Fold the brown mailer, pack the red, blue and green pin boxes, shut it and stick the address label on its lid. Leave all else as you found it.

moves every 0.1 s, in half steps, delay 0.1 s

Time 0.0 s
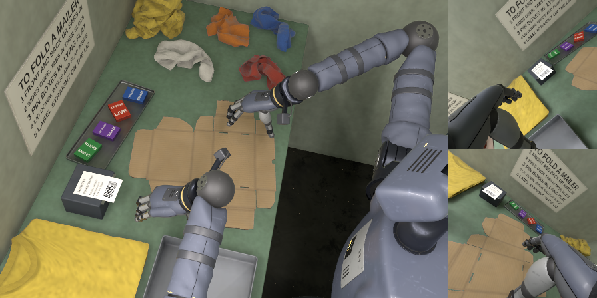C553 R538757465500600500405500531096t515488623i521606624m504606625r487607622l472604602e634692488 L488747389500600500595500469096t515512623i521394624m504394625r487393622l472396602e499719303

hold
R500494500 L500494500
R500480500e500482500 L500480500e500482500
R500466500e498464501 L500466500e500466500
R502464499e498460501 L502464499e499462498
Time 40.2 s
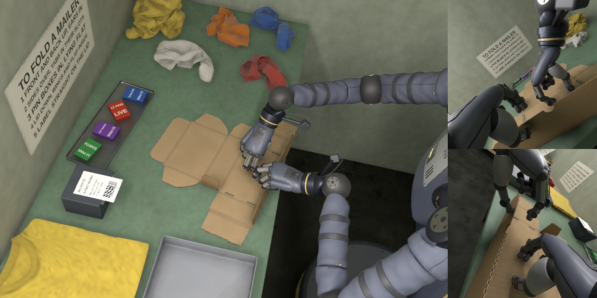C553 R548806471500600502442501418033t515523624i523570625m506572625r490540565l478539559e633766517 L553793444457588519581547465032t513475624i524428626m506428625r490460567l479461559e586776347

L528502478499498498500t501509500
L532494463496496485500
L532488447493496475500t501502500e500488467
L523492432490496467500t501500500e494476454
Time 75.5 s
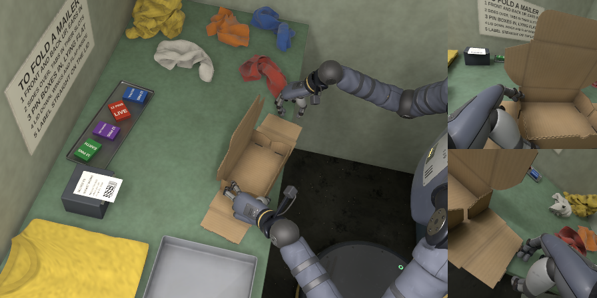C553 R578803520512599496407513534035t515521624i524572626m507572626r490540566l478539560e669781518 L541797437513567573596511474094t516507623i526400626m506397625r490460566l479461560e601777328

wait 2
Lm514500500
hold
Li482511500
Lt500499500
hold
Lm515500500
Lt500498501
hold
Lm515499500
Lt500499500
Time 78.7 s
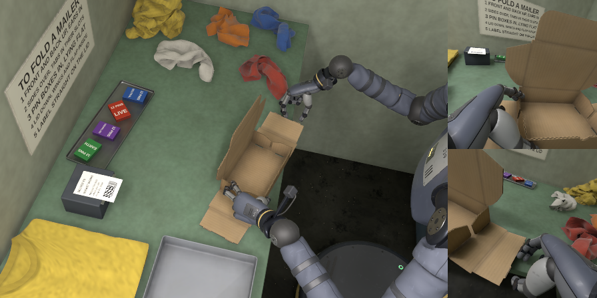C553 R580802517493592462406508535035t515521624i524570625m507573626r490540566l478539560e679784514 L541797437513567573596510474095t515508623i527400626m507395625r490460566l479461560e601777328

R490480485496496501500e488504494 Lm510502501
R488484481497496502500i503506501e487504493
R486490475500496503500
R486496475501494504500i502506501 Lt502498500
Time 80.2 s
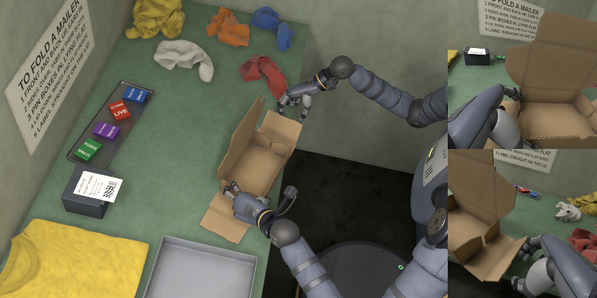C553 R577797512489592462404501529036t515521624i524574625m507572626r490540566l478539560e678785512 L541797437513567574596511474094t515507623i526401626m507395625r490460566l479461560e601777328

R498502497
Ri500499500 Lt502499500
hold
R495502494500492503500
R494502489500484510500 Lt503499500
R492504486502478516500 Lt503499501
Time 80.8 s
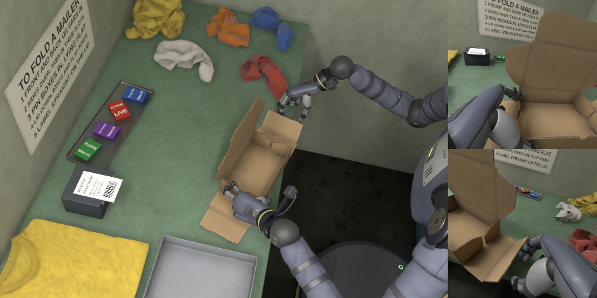C553 R577797511488591461403499526036t515521624i524573626m507572626r490540566l478539560e678785512 L541797437513566574596511474094t516507623i526401626m506395625r490460566l479461560e601777328

R492504483502474519500i500499499
R492504486502470522500 Lm508504502
R493504491500470523500
R491504492499472521500
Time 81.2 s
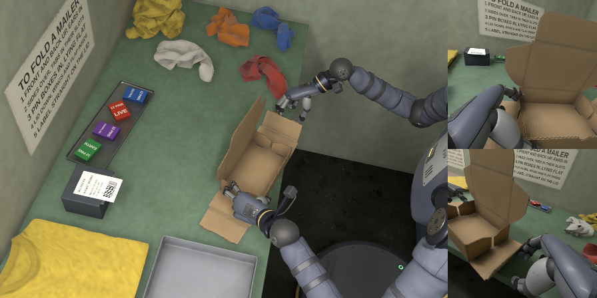C553 R575797508482590460402484506035t515521624i523571625m506572626r490540566l478539560e681784512 L541797437513566574596511474095t517508623i525401626m506395625r490460566l479461560e601777328

R491504492499472521500 Lt501498500m509504501
R491502492499472521500i501501501
R491504492499472521500i501502501
R490506490499472521500 Lt501499500
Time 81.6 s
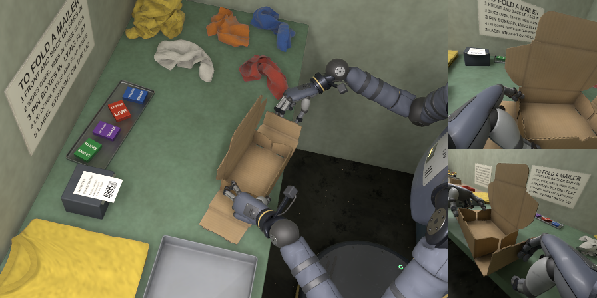C553 R573798506477586454406468486035t515521624i523570625m507572626r490540566l478539560e680784513 L541797437513567574596511474094t517507623i525401626m506395625r490460566l479461560e601777328

R490508490500470520500
R491508489500470520500i501503500
R491508489499472521500
R491510489499472521500i502505501
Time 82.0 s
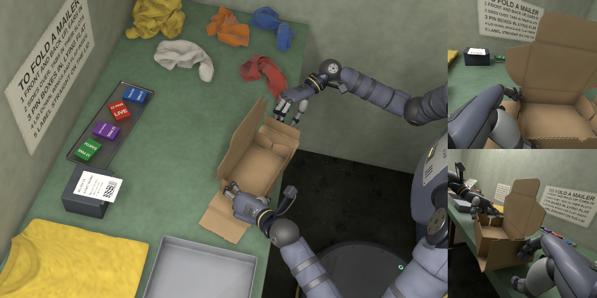C553 R572798505474582450416455470035t515521624i523570625m507572626r490540566l478539560e676784513 L541797437513567574596511473094t517507623i525401626m506395625r490460566l479461560e601777328

R491512489500472523500
R490512487500474523500i501506501
R490512487500474523500
R493512488500474523500
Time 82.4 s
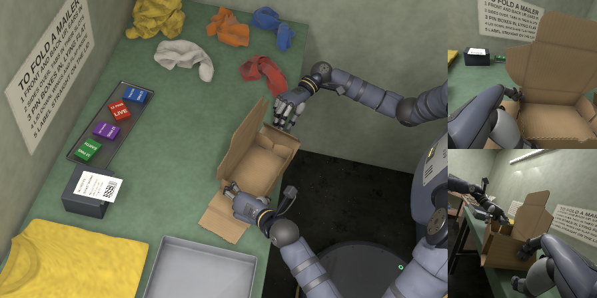C553 R570800502471577443433441455035t515521624i524571625m506572626r490540566l478539560e670784512 L541797437513567574596511473094t517507623i525401626m506395625r490460566l479461560e601777328

R493512488500474523500i501504501
R493514488503476523500 Lt502499500m509505500
R491514489502478522500
R494512489501482514500i500499500m500503500
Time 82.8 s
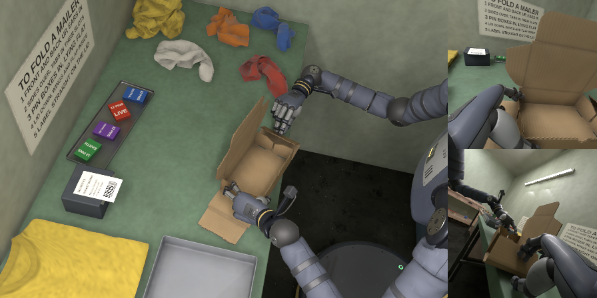C553 R569801500468571438454431444037t515521624i525576626m506570625r490540566l478539560e662784511 L541797437513566574596511473094t517507623i525401626m506395625r490460566l479461560e601777328

R493510488502488509500i499497499
R493502488
R494496492i499498499m500503501
R495488494 Lm509505501
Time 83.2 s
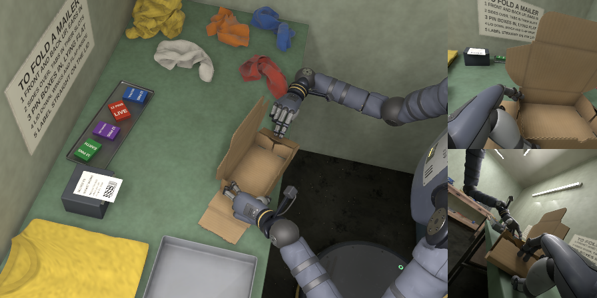C553 R568802497467569435466428440036t515521624i524573625m506572624r490540566l478539560e658783511 L541797437513566574596511473094t517508623i525401626m506395625r490460566l479461560e601777328

R495482494t501502500m500501501
R494476492t501507499i500498500m500498500r500501499l501501499
R491472489t501509499i500497500r500500497l501500497
R488468481502500499500m500498499l501500497 Lt501499500
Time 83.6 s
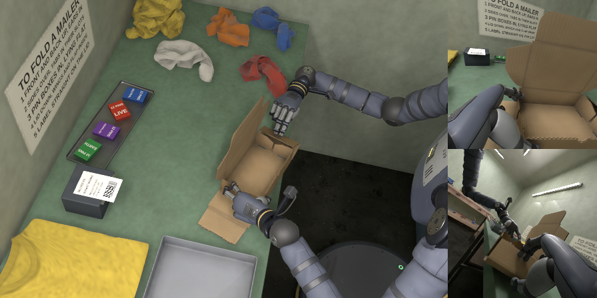C553 R567798496468569435466428440038t515519624i524572625m506572625r490540565l479539560e658783511 L541797437513566574596511473094t517508623i525401626m506395625r490460566l479461560e601777328

R486468475503500498500r500500497
R482470471506500495500r500500497l500500498 Lm510506501
R480474465508500494500i500499500m500498500l500500498
R479478463508500497500t500502500m500499501r500501498l500501498
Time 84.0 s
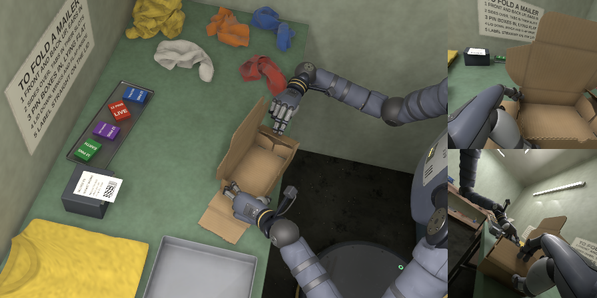C553 R564791491469572438464431437030t515525624i524570625m506571624r490540561l479539556e656783510 L541797437513566574596511473094t517508623i525401626m506395625r490460566l479461560e601777328

R480484465508500497500t500501500i500501500m500500501
R487490477t501500500i500502500m500502500r499501501l500501500
R495496494t501502500i500500501m500499500l500500501
R505502513494500502500t501503500m500500501r500500502l500500502
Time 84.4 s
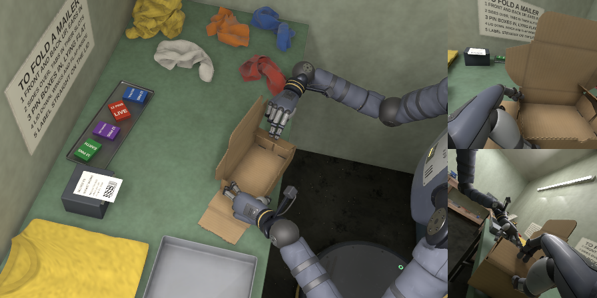C553 R562788485471576442463435434033t514522624i524570625m506570625r490541560l479540554e655783510 L541797437513566574596511474094t517508623i525401626m506395625r490460566l479461560e601777328

R515508532488500504500t501502500i500501500m500501501r500500502
R518514539487500505500t501495500i500506500m500506500r500499503l500500502
R516516536486500508500t500498500i500501500m500501500r500499503
R511518527485500507500t500492500i500507500m500507500r500500502l500500502
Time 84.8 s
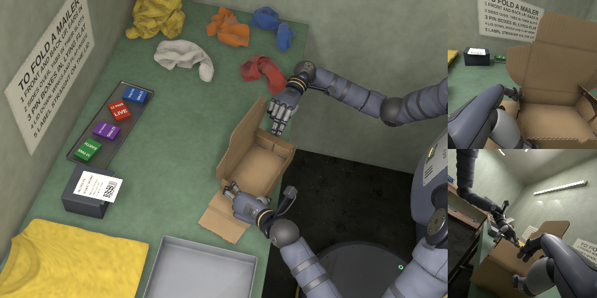C553 R564789490469571437465429439034t515523624i524572626m506572626r490541563l478540557e657783510 L541797437513566574596511473095t517508623i525401626m506395625r490460566l479461560e601777328

R508520519485500507500t500499500i500501500m500501500r500500502
R501520507489500506500t500493500i500507500m500507500
R494518492t500499500i500501500m500501500
R488508481505500496500t500496500i500503500m500503500l501499501
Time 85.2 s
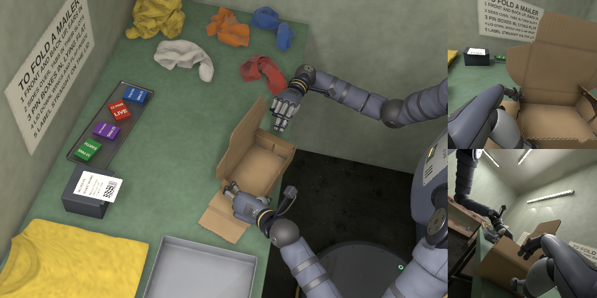C553 R566792494465562430469422446044t515517624i524576626m506577626r490540566l478540559e657784509 L541797437513566574596511473095t517508623i525401626m506395625r490460566l479461560e601777328

R486498478511500494500
R489494483509500495500 Lt500499500
hold
hold
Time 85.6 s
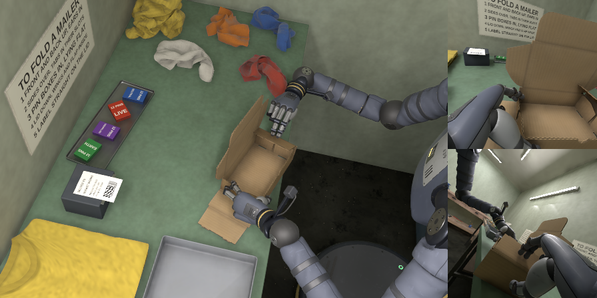C553 R564792490467566433467425442050t515514624i524579626m506580626r490540566l479539560e656784508 L541797437513566574596511473095t517508623i525401626m506395625r490460566l479461560e601777328

Lm510507502
hold
Li483511500
hold
